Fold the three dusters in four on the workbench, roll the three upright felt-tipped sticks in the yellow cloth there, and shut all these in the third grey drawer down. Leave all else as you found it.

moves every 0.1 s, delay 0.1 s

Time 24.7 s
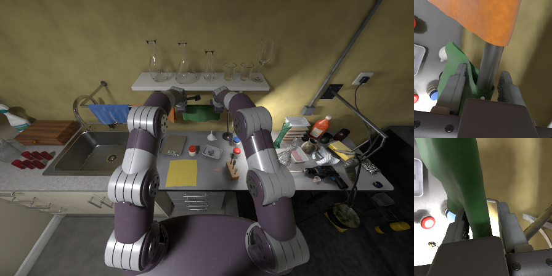C548 R516627425500576564500436576043e531566321 L467627424500577564500436577046e459564320 E500548

hold
hold
hold
R500499498500500500497 L501499498500500500497
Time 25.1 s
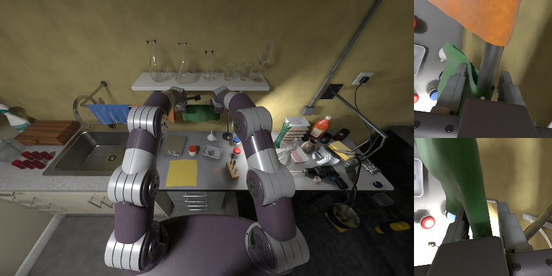C548 R516627425500576564500436576043e531566321 L467627424500577564500436577046e459564320 E500548

hold
R500498499500500500497 L500499498500500500497
R501498499
R501499498500500500497 L500499499500500500497
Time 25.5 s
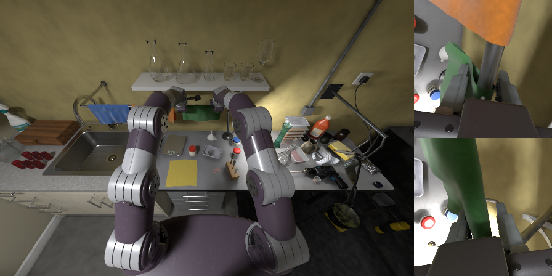C548 R516627425500577564500436577036e531566321 L467627424500577564500436577040e459564320 E500548

hold
R500499498500500500497 L500499499500500500497
R500499499 L500499498
R500499499500500500497 L500499498500500500497
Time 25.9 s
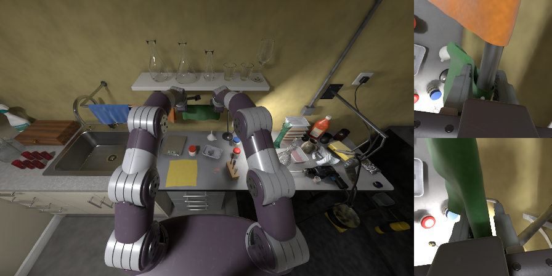C548 R517627424500577564500436577030e531566321 L467627424500577564500436577034e459564320 E500548

hold
R500499498500500500497 L501499499500500500497
hold
R501499498500500500497 L500499498500500500497
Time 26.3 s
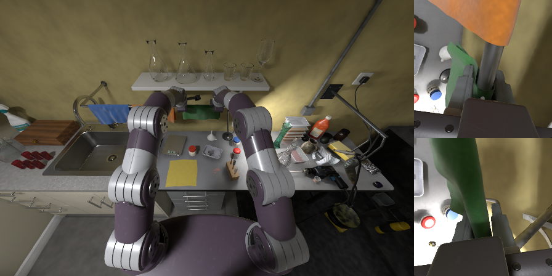C548 R516627425500577564500436577025e531566321 L467627424500577564500436577028e459564320 E500548

L500499498
R500499499500500500497 L500499498501500500497
hold
L500499499500500500497
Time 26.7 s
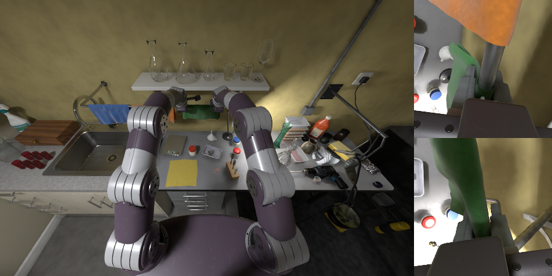C548 R517627424500577564500436577022e531566321 L467627424500576565500435576023e459564320 E500548

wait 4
R500498498 L501498498
R500497498 L501497498
R500496496 L500495496
R500494495 L500494495
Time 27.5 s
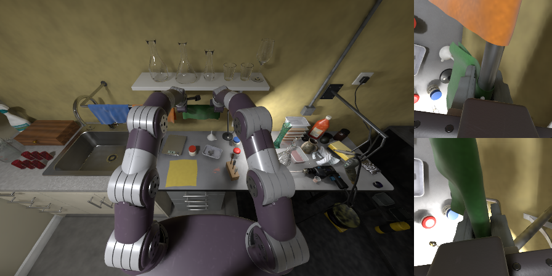C548 R517627424500577564500436577022e531566321 L467627424500577564500436577023e459564320 E500548

R500493494 L500493494
R501492493 L501492493
R501492493 L501492493
R500492493 L500493493
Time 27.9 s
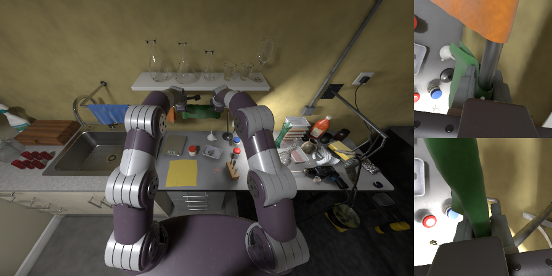C548 R517625423500577564500436577023e531564319 L467625422500577564500436577023e459562318 E500548

R500493494 L500493494
R501494495500499500497 L500494495500500500497
R501497496500500500497 L501496496500500500497
R500496496 L501497496
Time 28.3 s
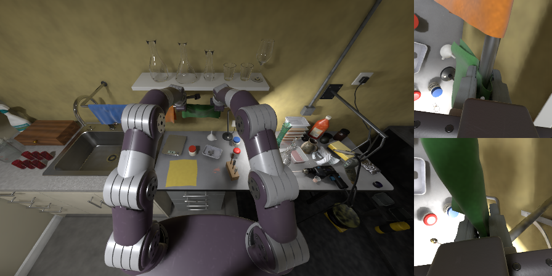C548 R517622421500577564500436577019e532561318 L467622421500576565500435576020e459560317 E500548

R500496496500500500497 L500496496500500500497
R500496496 L500496496
hold
hold
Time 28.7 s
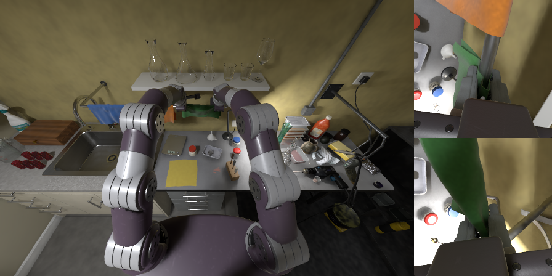C548 R517622420500577564500436577018e532560316 L467622419500577564500436577018e459558315 E500548

hold
hold
hold
hold
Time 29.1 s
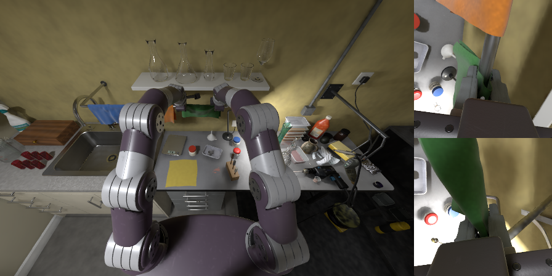C548 R516621420500577564500436577018e532560316 L467622419500577564500436577018e459558315 E500548

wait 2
R500497497 L500496497
R500496496 L500496496
R500495495 L500495495
R501494494 L501494495
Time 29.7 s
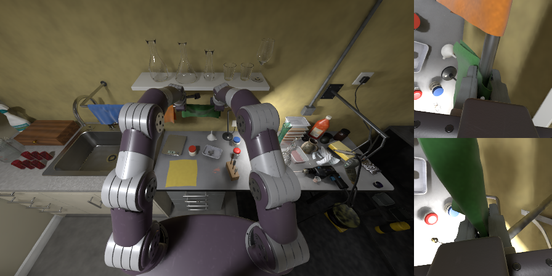C548 R516621419500577564500436577018e532560316 L467621419500577564500436577018e459558314 E500548

R501494494 L501494494
R500494494 L500493494
R500493493 L500493494
R501493493 L500493494
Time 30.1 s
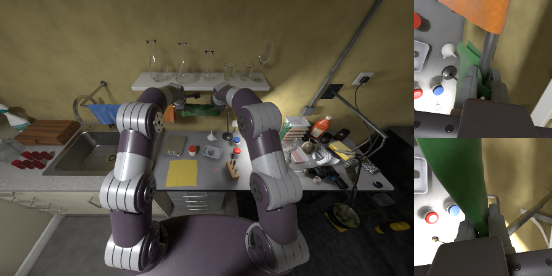C548 R517619418500577564500436577018e532558314 L467619417500577564500436577018e459556313 E500548

R501493494 L501493494
R500495495500499500497 L501495495500500500497
R500496496 L500496496
R501496496500500500497 L500496496500500500497
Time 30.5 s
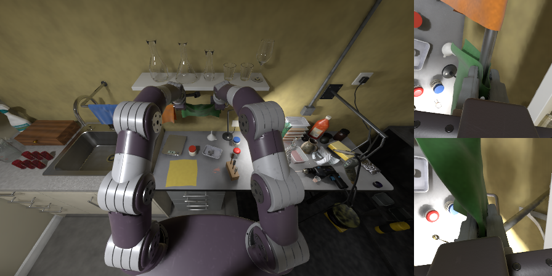C548 R516617416499577564500436577013e532556313 L467617416500576565500435576014e459555312 E500548

R501495495 L500495494500500500497
R500495494500500500497 L500495493500500500497
R500494494 L500494494
R500494494 L500494495499499500497
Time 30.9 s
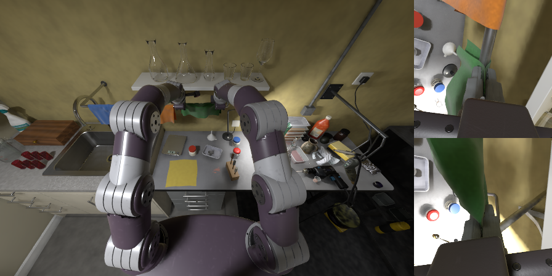C548 R517615415499577564499436577007e533555311 L467615414500576565500435576007e458553310 E500548

R500495495 L501495496
R501497496 L501496496500500500500
R501497497 L500496496
R500497497
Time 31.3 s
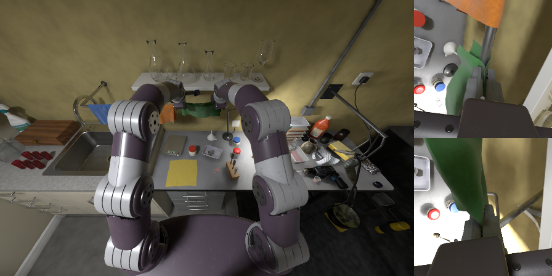C548 R517613413499577564499436577007e533553310 L467613413500577564500436577007e458552309 E500548

R500497497 L500498498
hold
hold
hold
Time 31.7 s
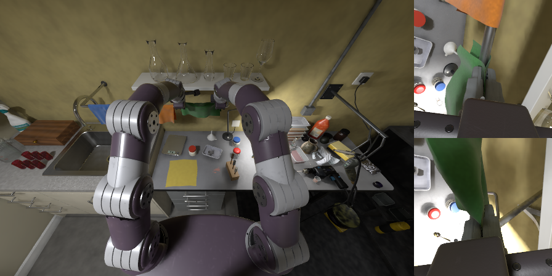C548 R517613413499577564499436577007e533553309 L467613413500577564500436577007e458552308 E500548

hold
hold
hold
hold
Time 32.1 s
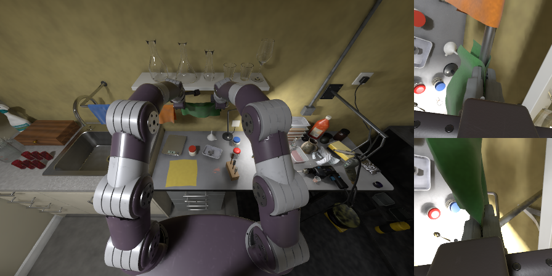C548 R517613413499577564499436577007e533553309 L467613413500577564500436577007e458552308 E500548

hold
hold
hold
hold
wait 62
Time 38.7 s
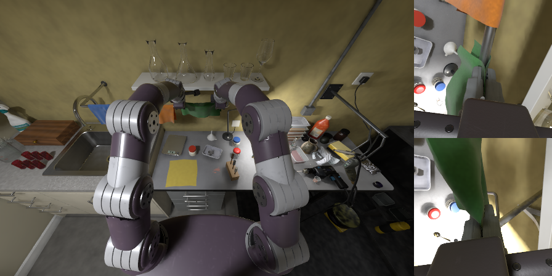C548 R517613413499577564499436577007e533553309 L467613413500577564500436577007e458552308 E500548

hold
hold
hold
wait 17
R500494492501499500500 L501493492501501500500
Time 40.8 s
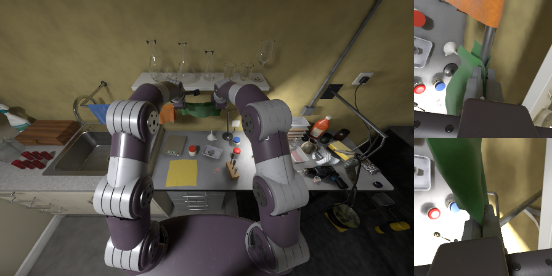C548 R517613413499577564499436577007e533553309 L467613413500577564500436577007e458552308 E500548

R500488484502498500500 L501487484503502500500
R500484475504496500500 L501483475504502500500
R500483470505494500500 L502483469504503500500
R500488466504494500500 L503488466504504500500
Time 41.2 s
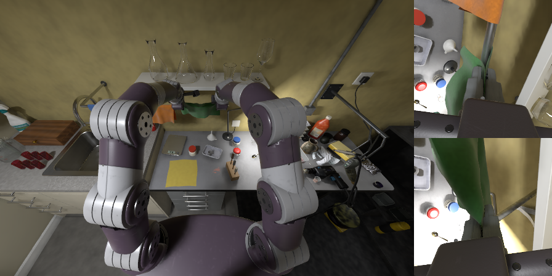C548 R516608405496574568496432573007e534547302 L467608405502574568502432574007e458547301 E500548

R500496465502493500500 L503496466503504500500
R500509464500493500500 L504509465500505500500
R501520465498494500500 L505521465498505500500
R501530466497494500500 L505529467497504500500
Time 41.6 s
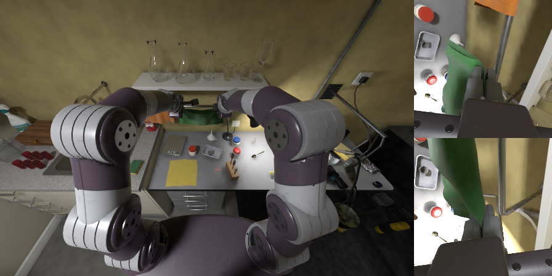C548 R516609391489571569489430570007e538540290 L469609391507571570507430571007e456540288 E500548

R502535469497494499500 L506534469496504500500
R503535474498495499500 L506535474498504500500
R503532480499497500500 L506533480500504500500
R502527486500499501500 L505527485
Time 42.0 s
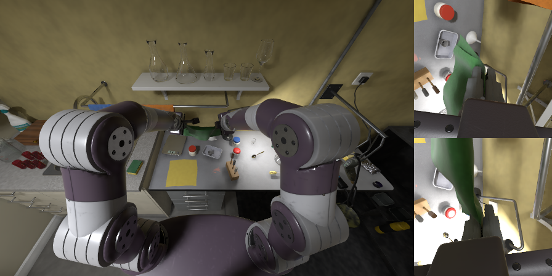C548 R517623379485573566483432571007e539539286 L471623379510573567511432572007e456540284 E500548

R502522490501500501500 L504522489501501500500
R502520491502501500500 L503520491502501500500
R502518491 L503518492
R502514493501500500500 L503514493501501500500
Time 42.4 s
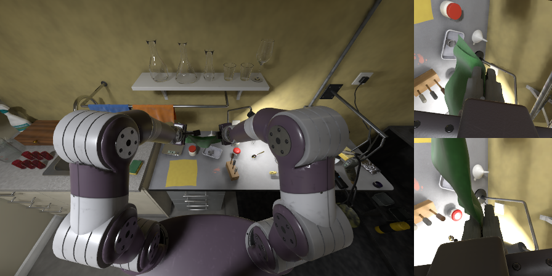C548 R518633375484572568484431570007e539542288 L472634374512572568513430571007e456542286 E500548

R500512495 L502511495
R499510496 L502509496
R501509496501500500500 L502509496501501499500
R503509496 L501509496
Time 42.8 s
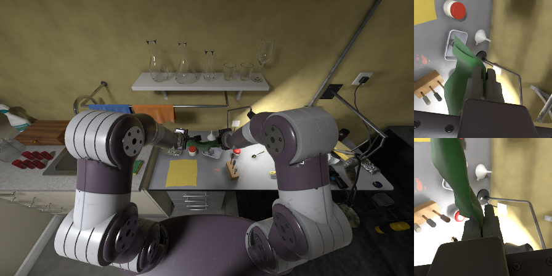C548 R518639373484571568484430569007e538544290 L473639373513571569513430570007e457544289 E500548

R502509496501501500500 L501510496
R502510496 L502510496501500500500
R503517495501500500500 L503517495502501500500
R505530494502500501500 L504530493502501500500
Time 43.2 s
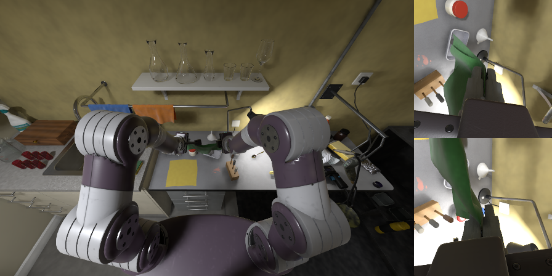C548 R519644372484570569484429569007e538546292 L474644372514570570513429569007e458546291 E500548

R505539494504501501500 L505538494503502499500
R506540496504501501500 L506540496504502499500e509527532
R506540498505501501500 L507540498506502499500
R507540499508501501500 L507540499508502499500
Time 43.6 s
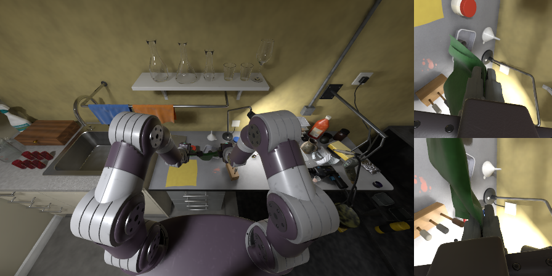C548 R522661370484567573486425565007e536555303 L476661370516567573514425565007e461555302 E500548

R507539499510502502500 L508540499509502498500
R507539499510502502500 L508539499510502497500
R508539500510502502500 L508539499510502497500
R508538501510502502500 L507538499510502498500
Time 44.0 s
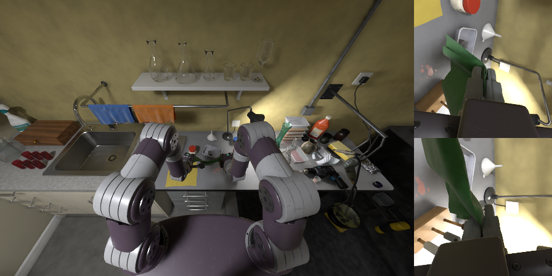C548 R525678370484556581489417555007e534574316 L479679370520556580514417554007e465575315 E500548

R507535501510503502500 L506535500511499498500
R507531500511505501500 L504531501511495498500
R507529500512506501500 L502528501512491498500
R507527501513507501500 L501526501513489498500
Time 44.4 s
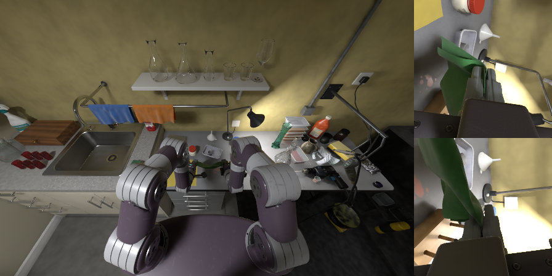C548 R528694371488542590494409542007e534598322 L482694371518542589509409541007e470598321 E500548

R507524502512507501500 L501524501512489499500
R507520502511507501500 L500521501511490499500
R505515501510506501500 L500515501509491499500
R503511500507504501500e505525459 L499510500507493499500
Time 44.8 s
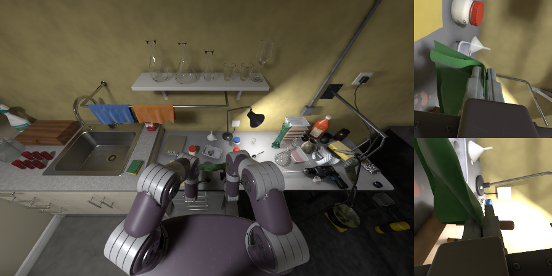C548 R531704372497526596499403526007e531618322 L482704372505526596502403526007e479619319 E500548

R501506500504503500500 L499505500505496499500
R501500498 L500501499
L500500499500499500500
hold
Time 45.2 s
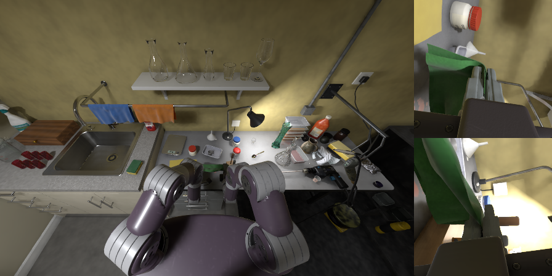C548 R531706373500521598500402521007e531625312 L482706373500521598500402521007e482625317 E500548

hold
hold
hold
R499498499
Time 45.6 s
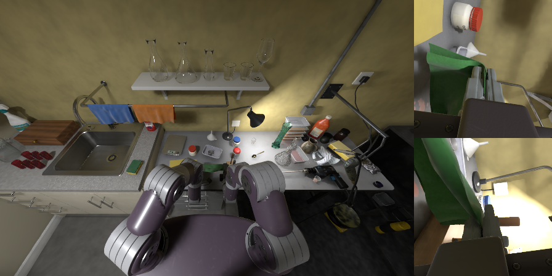C548 R531706373500521598500402521007e531625312 L482706372500521598500402521007e483625317 E500548

hold
hold
hold
hold
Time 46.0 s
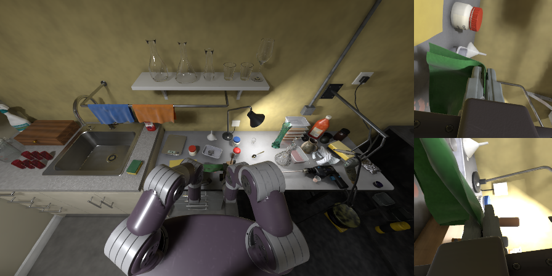C548 R531706373500521598500402521007e531625312 L482706372500521598500402521007e483625317 E500548

hold
hold
hold
hold
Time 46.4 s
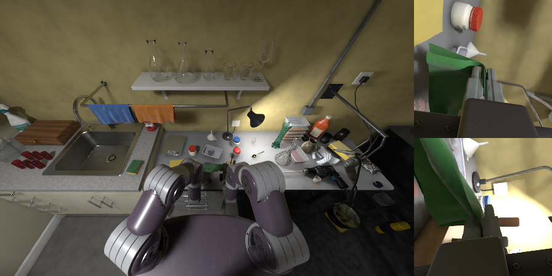C548 R531706373500521598500402521007e531625312 L482706372500521598500402521007e483625317 E500548

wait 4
R499499500 L499499500
R499499502 L498499502 B498499500
R498499503 L498499503 B496498500
R498499503 L498498503 B495497500
R497499504 L497498504 B494497500
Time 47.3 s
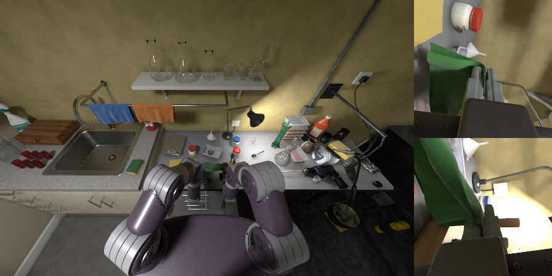C548 R531706374500521598500402521007e531625312 L481706373500521598500402521007e482625317 E500548

R496499506 L496499506 B493497500
R495499507 L495499508 B492496500
R494499509 L495499509 B490495500
R495499509 L495499509 B489495500
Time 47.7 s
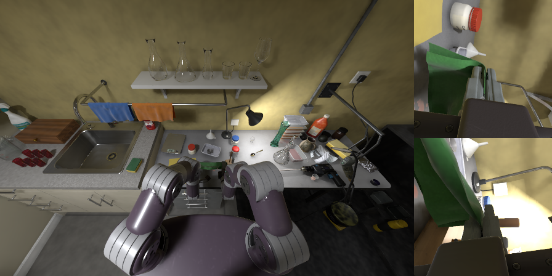C548 R529706377500521598500402521007e530625313 L480706377500521598500402521007e480625319 E500548

R495499509 L495499509 B489494500
R494498511 L493499511 B488494500
R494499512 L493499512 B487494500
R493499512 L493499512 B486493500
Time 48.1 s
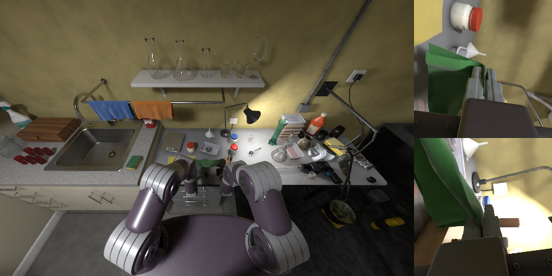C548 R526706382500521598500402521007e529626315 L477706382500521598500402521007e476625322 E500548

R492499512 L493498512 B486492500
R493498512 L493498513 B486493500
R493499513 L493499514 B485493500
R492499514 L492500513 B485493500
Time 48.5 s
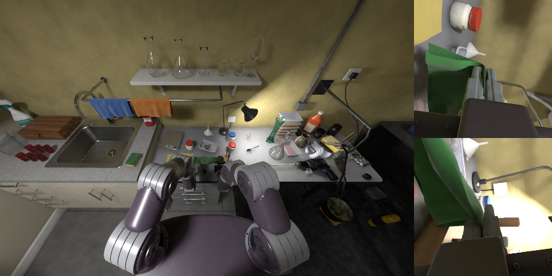C548 R523706389500521598500402521007e527627316 L474706388500521598500402521007e472625324 E500548

R492499513 L492499513 B485492500
R493499513 L493498513 B486492500
R493499513 L493499513 B486493500
R493499513 L493499513 B486493500
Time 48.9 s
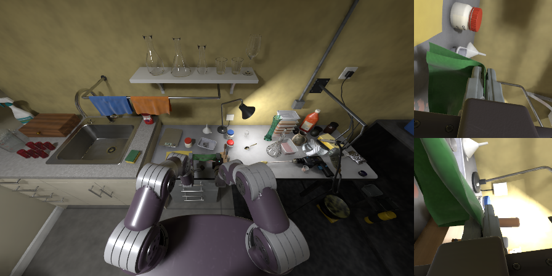C548 R520706395500521598500402521007e526628318 L471706395500521598500402521007e468626326 E500548

R493499512 L493499512 B486493500
R494498510 L494498511 B487494501
R494498510 L494498510 B488494500
R494499510 L494499509 B489494500
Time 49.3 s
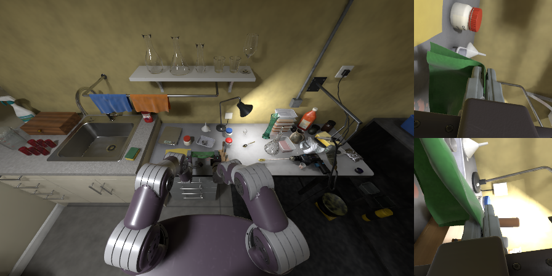C548 R517706401500521598500402521007e525630319 L468706401500521598500402521007e465627327 E500548

R495499509 L495499509 B489495500
R495499508 L496499509 B490495500
R496499506 L496499506 B492496500
R497499505 L496499505 B493497500
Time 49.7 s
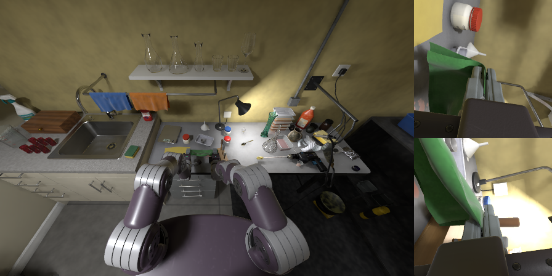C548 R515706405500521598500402521007e524631320 L466706405500521598500402521007e463628328 E500548

R497499505 L497499505 B494497500
R497499504 L498499504 B496497500
R499499502 L499499502 B497498500
L499499501
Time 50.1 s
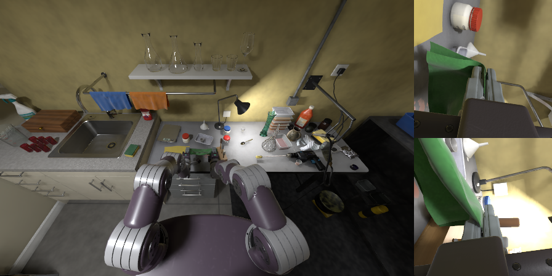C548 R514706407500521598500402521007e524633320 L465706407500521598500402521007e462628328 E500548

hold
hold
hold
hold
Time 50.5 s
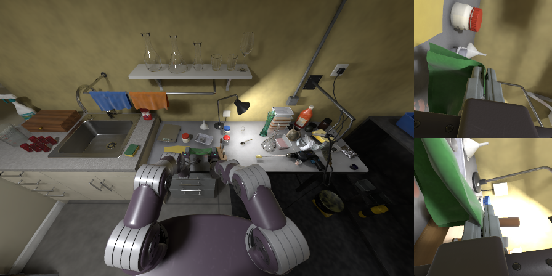C548 R514706407500521598500402521007e524633320 L464706407500521598500402521007e462628328 E500548

hold
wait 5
L500498499
R500498499
Re499499502 Le501500502
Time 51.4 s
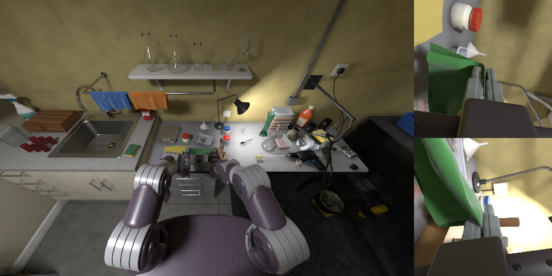C548 R514706407500521598500402521007e524633320 L464706407500521598500402521007e461628328 E500548

hold
hold
hold
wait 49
R500501498 L500501498
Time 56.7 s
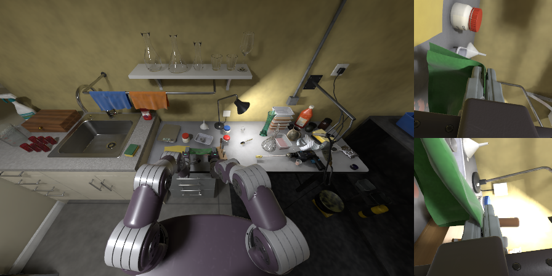C548 R514705407500521598500402521007e524632320 L464705407500521598500402521007e461628329 E500548

R501504498 L501504498
R501508497 L501507497
R501510496 L501510496
R501512494 L501511495
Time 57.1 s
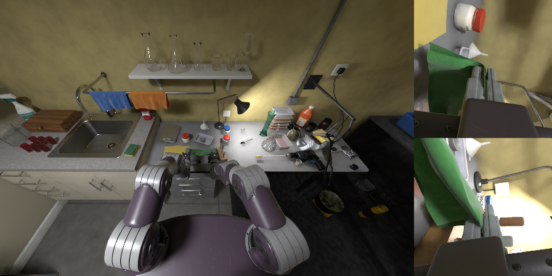C548 R514708407500521598500402521007e524634320 L465708407500521598500402521007e462630328 E500548

R501512494 L500512494
R500511493 L500512494
R500512492 L500511493
R501511492501500500500 L501510492501500500500
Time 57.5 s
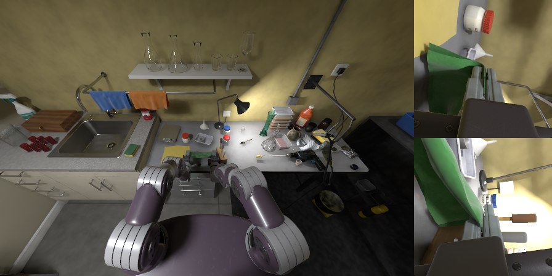C548 R514714404500521598500402521007e524639319 L465714405500521598500402521007e462635327 E500548

R501510491 L501511490
R500510489 L500510490
R500510489 L500510489
R500510488501500500500 L500510488501500500500
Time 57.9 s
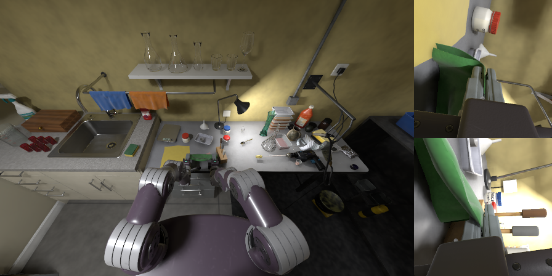C548 R514719401500520598500402520007e524644317 L465719401500520598500402520007e462640325 E500548

R500510488 L501509488
R501510487 L501509487
R501508488 L501508487
R501508487501500500500 L500508487501501500500
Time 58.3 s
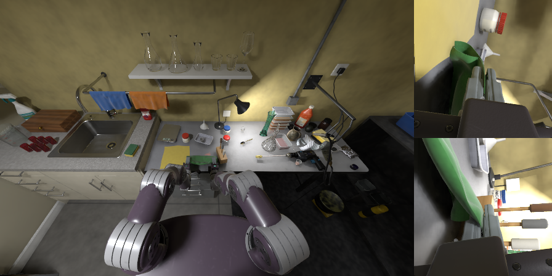C548 R514724396500520598500402520007e523648314 L465723396500520598500402520007e462645323 E500548

R500507488 L500508488
R500507487 L500507488501500500500
R500507487 L500507487
R501507486501500500500 L500507486
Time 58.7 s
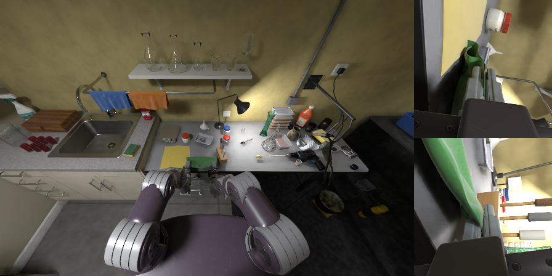C548 R514727391500519598500402519007e523651312 L465727391500519598500402519007e462649321 E500548

R501507486 L500507486501500500500
R500506487 L501505487
R500504489 L501504488
R500503491501500500500 L500503491
